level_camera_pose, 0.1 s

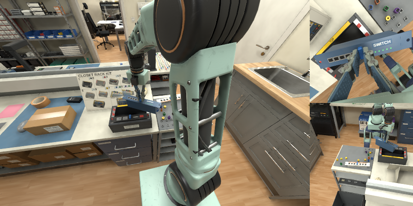R -85 436 460, 0 100 0, 95 0 -33, 11. Base. Camera 676, 0 72 69, 100 0 0
R479609365500600500595500467011 B500500500

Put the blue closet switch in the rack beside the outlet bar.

R470610365500600500599500487000
